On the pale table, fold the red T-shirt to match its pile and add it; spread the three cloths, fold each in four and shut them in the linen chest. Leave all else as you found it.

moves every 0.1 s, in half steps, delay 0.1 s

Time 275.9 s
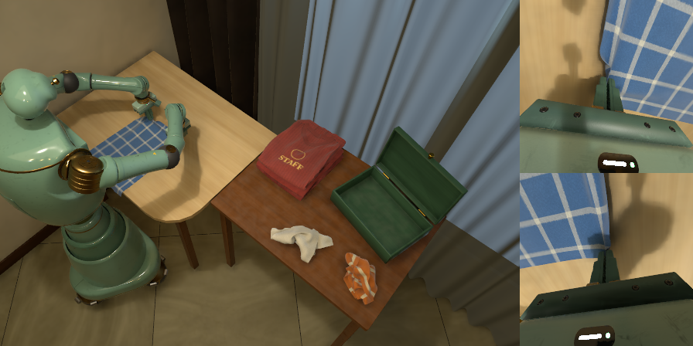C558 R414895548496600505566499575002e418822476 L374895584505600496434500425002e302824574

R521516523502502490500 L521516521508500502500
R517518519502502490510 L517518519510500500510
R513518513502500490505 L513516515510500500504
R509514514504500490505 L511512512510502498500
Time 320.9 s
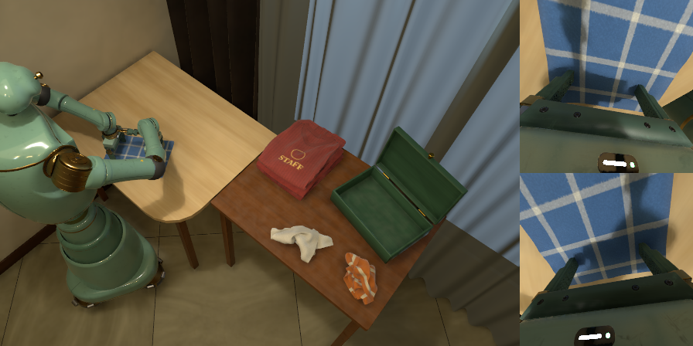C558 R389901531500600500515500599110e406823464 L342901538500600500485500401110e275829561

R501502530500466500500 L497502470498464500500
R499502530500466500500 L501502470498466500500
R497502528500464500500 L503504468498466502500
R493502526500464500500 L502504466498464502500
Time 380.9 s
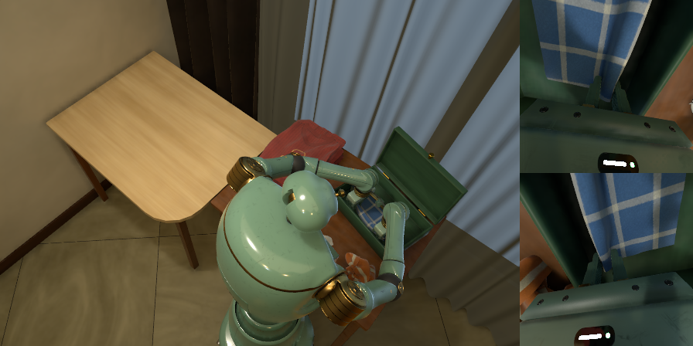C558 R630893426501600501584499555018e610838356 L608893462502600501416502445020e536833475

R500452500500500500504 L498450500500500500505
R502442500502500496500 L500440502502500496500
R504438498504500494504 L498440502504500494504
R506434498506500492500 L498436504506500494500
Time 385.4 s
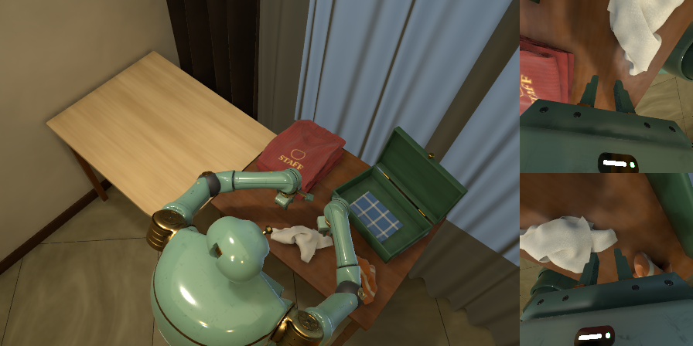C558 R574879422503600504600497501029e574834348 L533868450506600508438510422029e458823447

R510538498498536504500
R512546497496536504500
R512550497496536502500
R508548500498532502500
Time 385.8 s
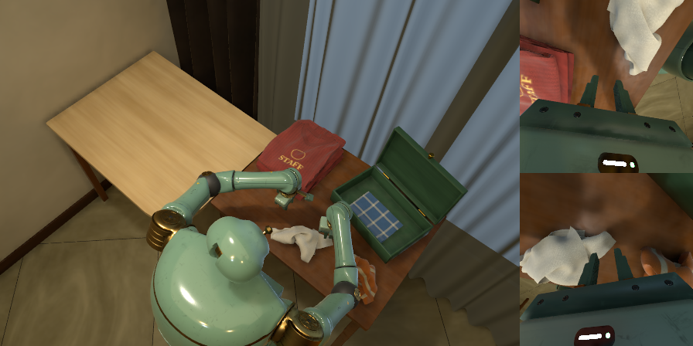C558 R577887421502600502597499477029e572835348 L533868450506600508438510422029e458823447

R504542500500520502500
R500534498500508502500
R498528498500502500500
R500524498
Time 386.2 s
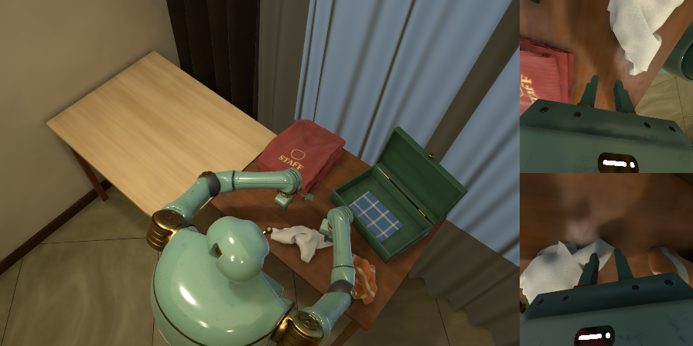C558 R578897421500600500592500462029e569837350 L533868450506600508438510422029e458823447

R500516500
R500510500500500500497
hold
hold
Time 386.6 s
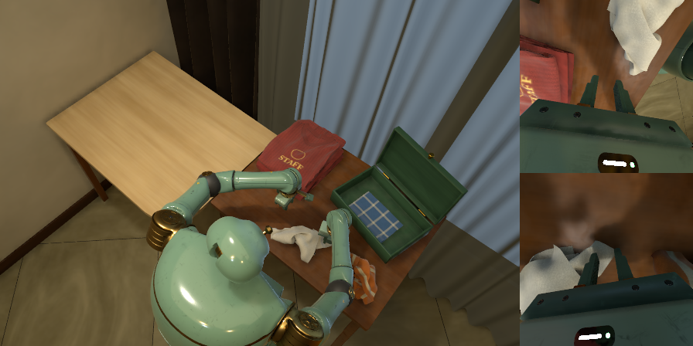C558 R578900421500600500592500461026e568837350 L533868450506600508438510422029e458823447

hold
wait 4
R500502500
R500504500
R498504500
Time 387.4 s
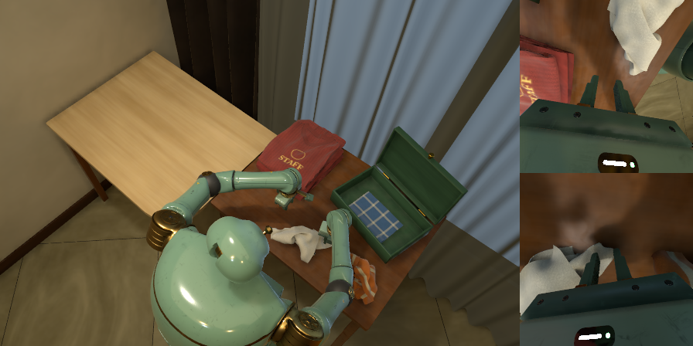C558 R578901421500600500592500461026e568837350 L533868450506600508438510422029e458824447

R498504498
hold
R500506498
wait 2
R500506498502500502500
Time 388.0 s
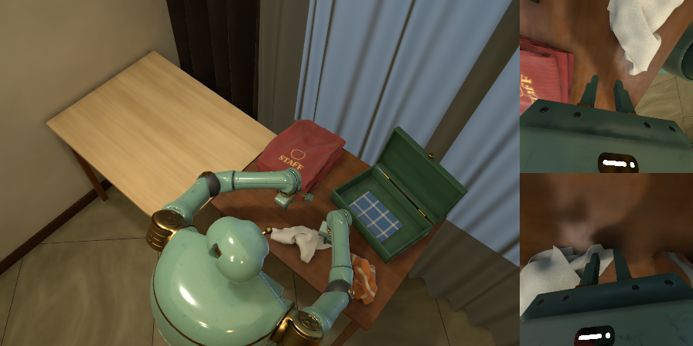C558 R578901422500600500592500461026e568837350 L533868450506600508438510422029e458824447

R500506498504500510500
R500506498505500512500
R500506498504500510500
R498506500502500506495
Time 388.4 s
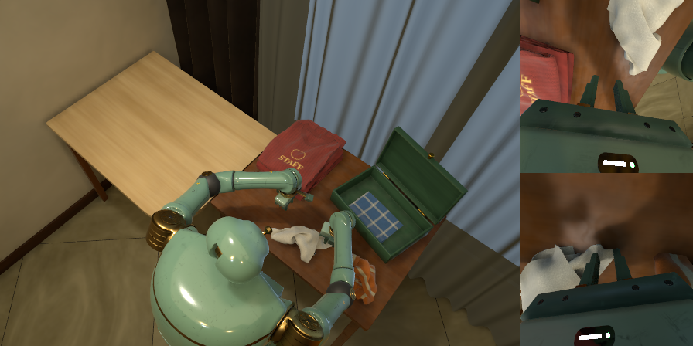C558 R578901421493600504592508462025e569837349 L533868450506600508438510422029e458824447

R496506500
R492506500500500502495
R490506500500500504500
R490504502502500504494
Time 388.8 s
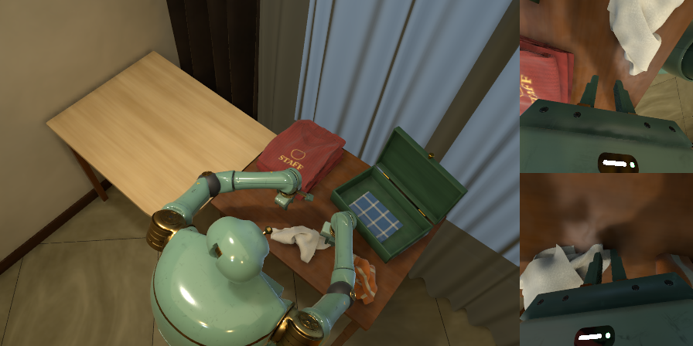C558 R577901422492600504592509462016e569837349 L533868450506600508438510422029e458824447

R490504502502500504500
R492504500500500504497
R492504500
R492504500500500504495
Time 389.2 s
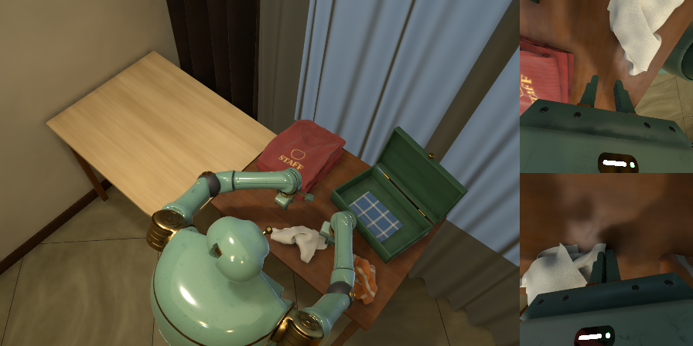C558 R576901422490599505592511462004e569837349 L533868450506600508438510422029e458824447

R494504500
R496504500
R496506500
hold
hold
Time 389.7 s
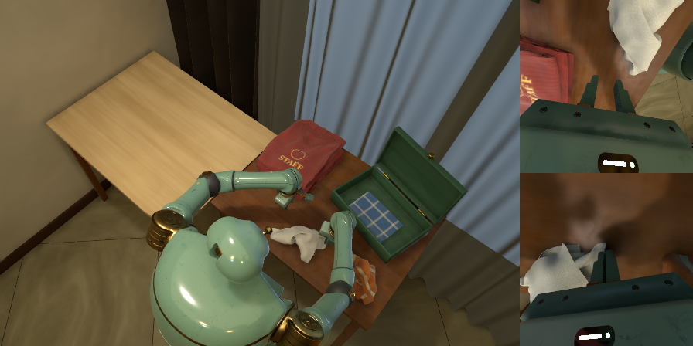C558 R575901423489599505592512462002e568837349 L533868450506600508438510422029e458823447

R496498498
R496490498
R496476500
R496462500502498500500
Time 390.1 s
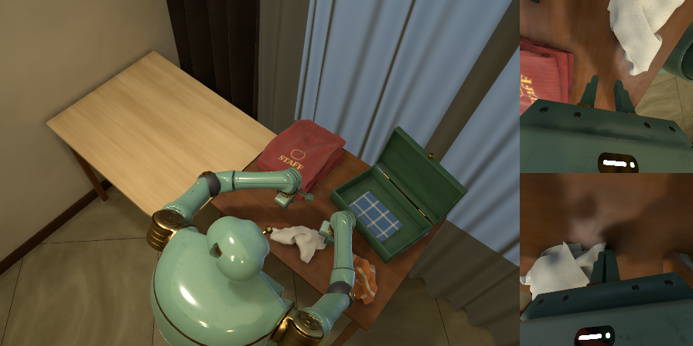C558 R575899423488599505592513462002e569838349 L533868450506600508438510422029e458824447

R494454500502494498500
R494452500500488496500
R494450498500478494500
R492446498502472490500
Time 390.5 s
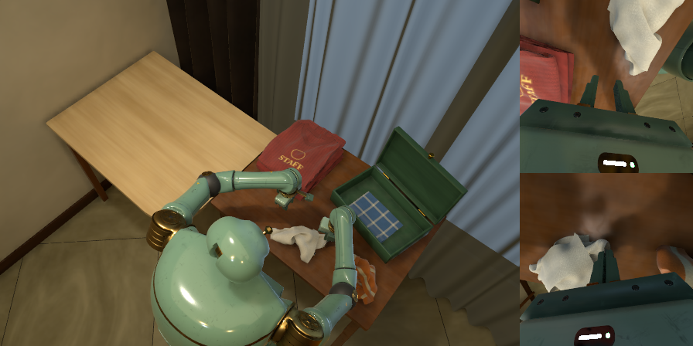C558 R574890423490599505594511468002e571837348 L533868450506600508438510422029e458823447

R490442496504470490500
R488440497504470490500
R488440497502468490500
R488438497502468490500
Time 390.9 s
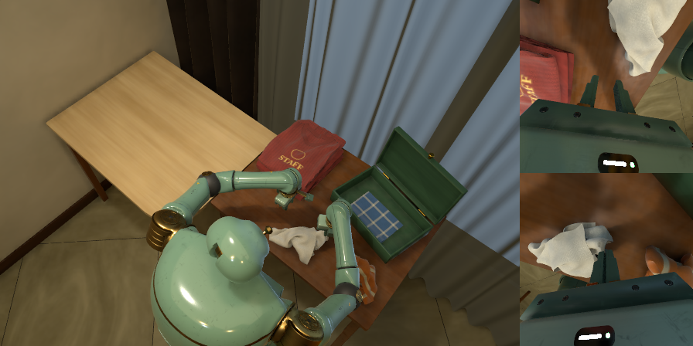C558 R571876422498600506600502493002e574834347 L533868450506600508438510422029e458824447

R488436495501470488500
R488438495501470488500
R490438494502470490500
R492438494502468492500
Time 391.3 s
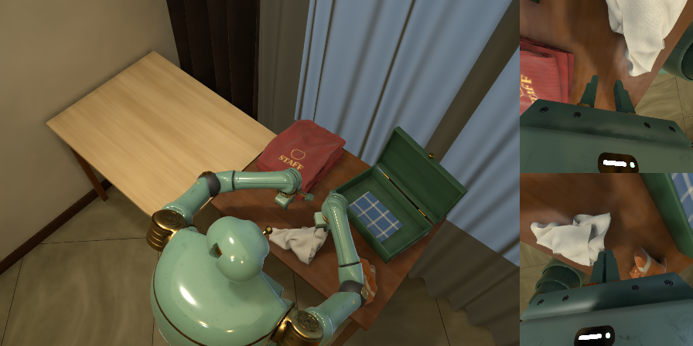C558 R569862421505599509599494516002e578829348 L533868450506600508438510422029e458823447

R492440494502468492500
R492440492500468492500
R492442492500468492500e528452507
R492442494502468492500e528448505
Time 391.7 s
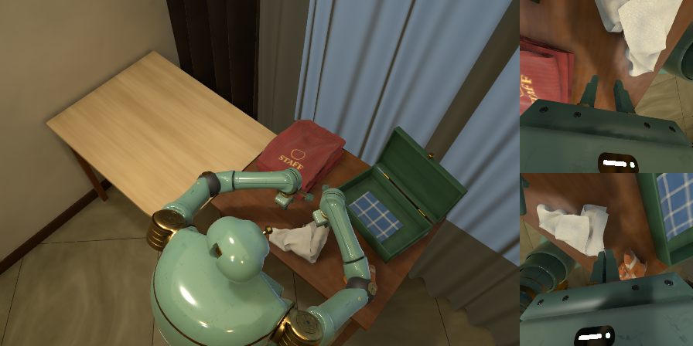C558 R567851420509599511593488536002e582823349 L533868450506600508438510422029e458824447

R492440494502470492500e528444505
R492440492502470492500e526446503
R492442490502468492500
R492442492500468492500
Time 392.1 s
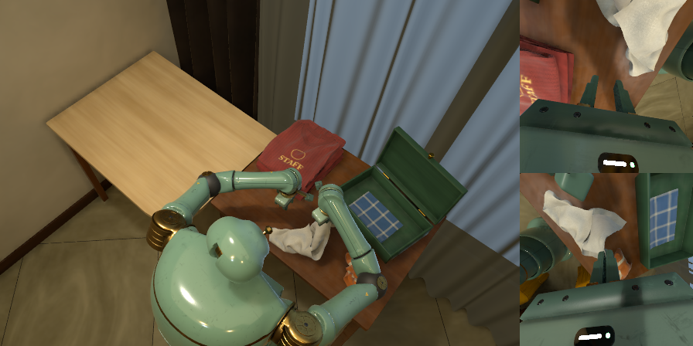C558 R566838418512598515581481556002e588812350 L533868450506600508438510422029e458824447

R492440492500468492500e518444501
R492444492502470492500
R494456492502476494500
R496470494500484496500
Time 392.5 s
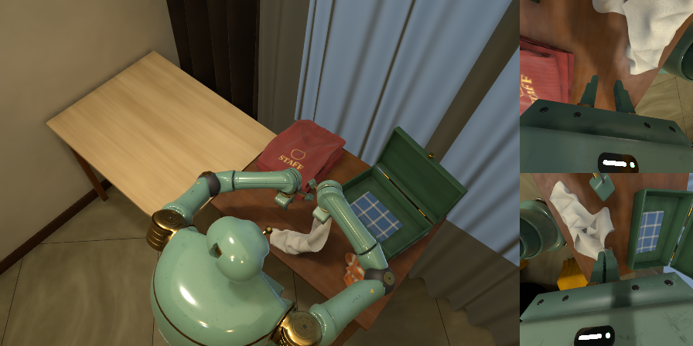C558 R564826417515597519563476574002e592800350 L533868450506600508438510422029e458823447

R498484498500492498500
hold
hold
hold
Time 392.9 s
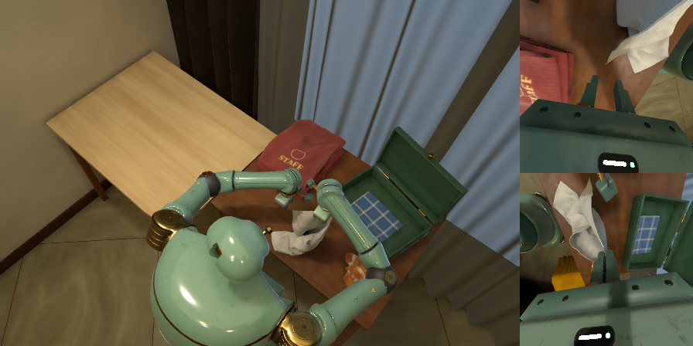C558 R564824416515597519560476576002e592798350 L533868450506600508438510422029e458823447

hold
hold
hold
hold
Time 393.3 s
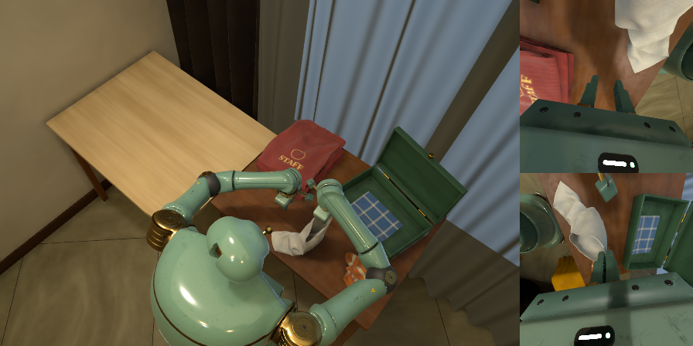C558 R564824416515597519561476576002e592798350 L533868450506600508438510422029e458823447

hold
hold
hold
hold
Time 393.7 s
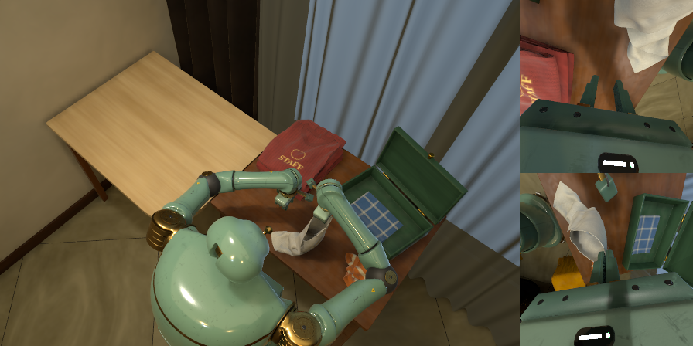C558 R564824416515597519561476576002e592798350 L533868450506600508438510422029e458823447

hold
hold
hold
hold
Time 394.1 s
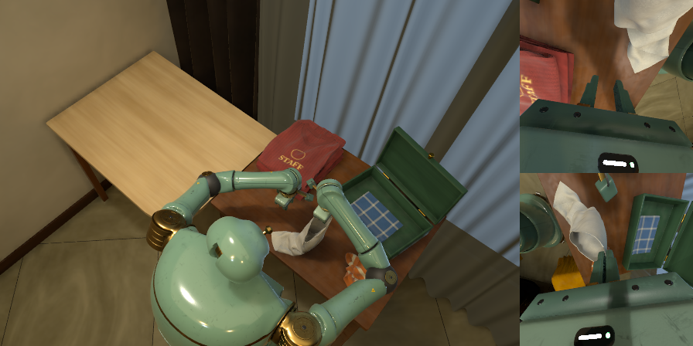C558 R564824416515597519561476576002e592798350 L533868450506600508438510422029e458823447

hold
hold
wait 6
R500494498e502490498 L500494500
R500486498e506466492 L500486500e498480504
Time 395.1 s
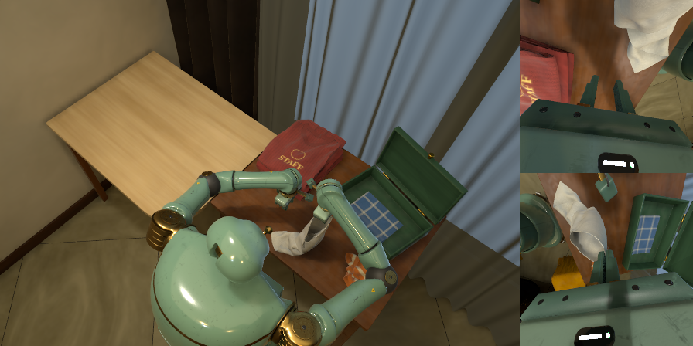C558 R564824416515597519561476576002e592798350 L533868450506600508438510422029e458823447

R498476498e508446490 L500476498e498466504
R498468498e503438488 L498468498e496456500
R498460498e501432488 L498460498e496448498
R498452498e499430488 L500452498e498444498
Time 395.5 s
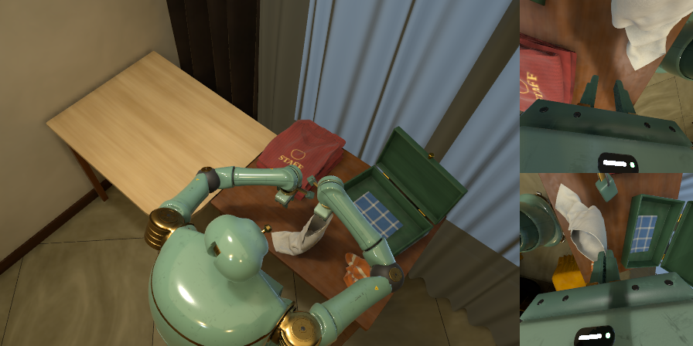C558 R564818416515597519561476576002e593788348 L533862450506600508438510422029e458817447

R500444500e498424490 L500446500e498440500
R500448500e498432490 L500448500e498444498
R498456498e496442492 L498456500e498450496
R498458498e496448492 L498460498e498454494
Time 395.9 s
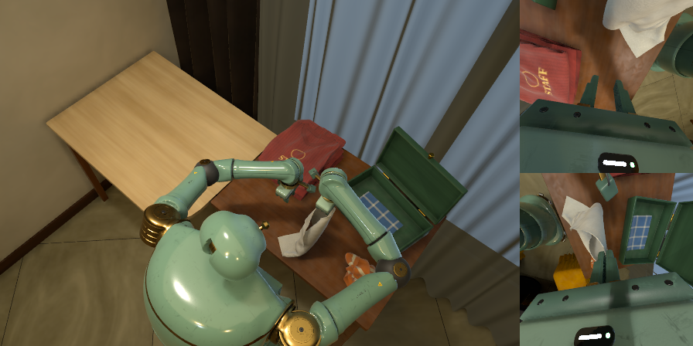C558 R564806416515597519561476576002e593770346 L533850450506600508438510422029e458802446

R500454500e496444492 L500454498e498450496
R500456500e496446494 L500456498e500452496
R498458500e496450494 L500458500e500454496
R498460500e496452494 L500460500e498456496
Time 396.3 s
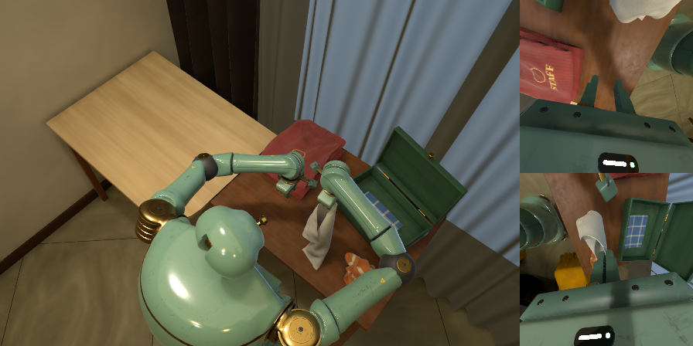C558 R564798416515597519561476576002e592761345 L533842450506600508438510422029e457794446

R500460500e498452494 L500460500e498456496
R500458498e498452494 L498458498e498456496
R500458498e498452494 L500458498e498456496
R498458498e498452496 L500458500e500456496
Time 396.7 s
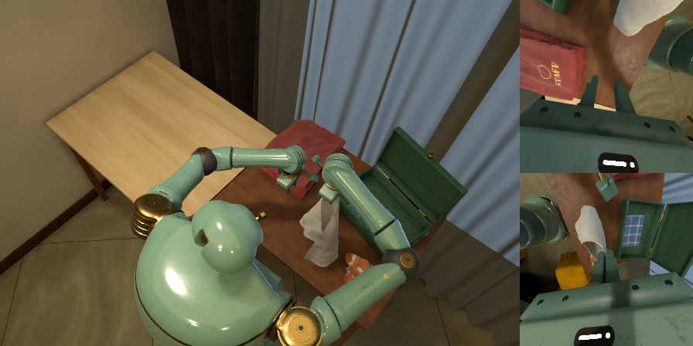C558 R564788416515597519561476576002e591747344 L533832450506600508438510422029e457782445

R498458500e498454496 L500460500e500456496
R500458500e498452496 L498460500e498456498
R500462500e498456496 L498462500e498460498
R500460500e498454496 L500460500e500458498
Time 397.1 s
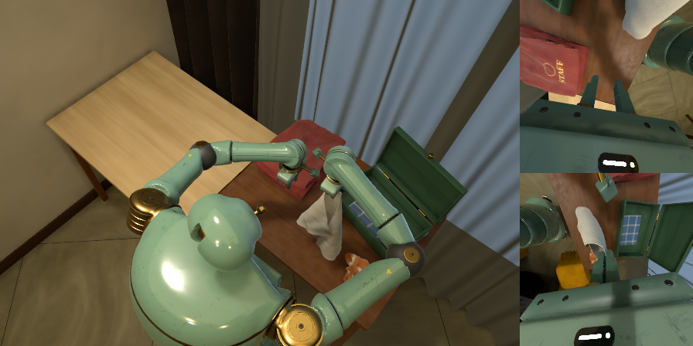C558 R564780416515597519561476576002e590740343 L533825450506600508438510422029e457775444

R498460500e498454496 L500460498e500458498
R498460498e498456496 L500460498e500458498
R498462498e500456496 L498462500e500458498
R500458500e500452496 L500458500e500456498
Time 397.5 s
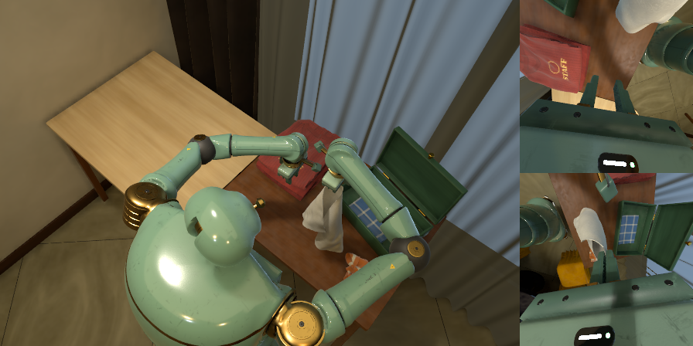C558 R564771416515597519561476576002e590727343 L533815450506600508438510422029e457763444

R500458500e498452496 L500460500e500456498
R500460498e500452496 L500460498e500458498
R500464498e500452496 L498462498e500458498
R498472498e500460498 L498472498e500464498
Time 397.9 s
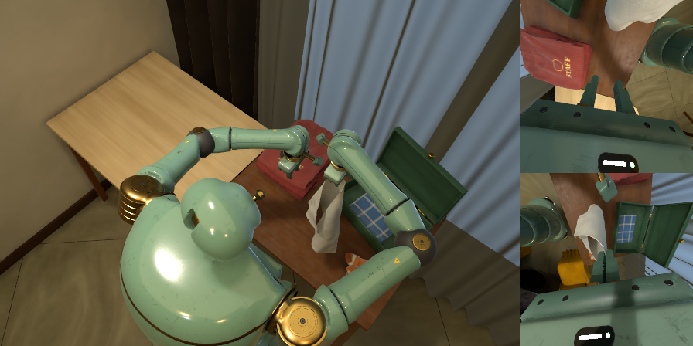C558 R564763416515597519561476576002e589717342 L533807450506600508438510422029e457754443

R498480500e500470498 L500482500e500474498
R500490500e500482498 L500490500
hold
hold
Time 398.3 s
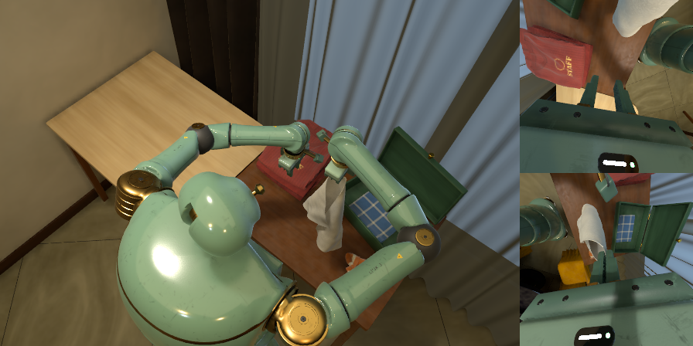C558 R564760416515597519561476576002e589713342 L533805450506600508438510422029e457751443

hold
hold
hold
hold
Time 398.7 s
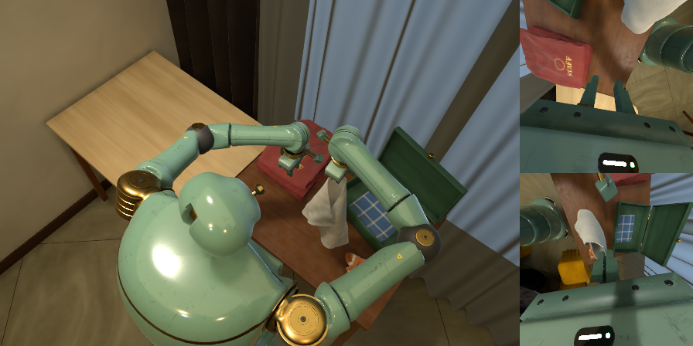C558 R564760416515597519561476576002e589713342 L533805450506600508438510422029e457751443

hold
hold
hold
hold
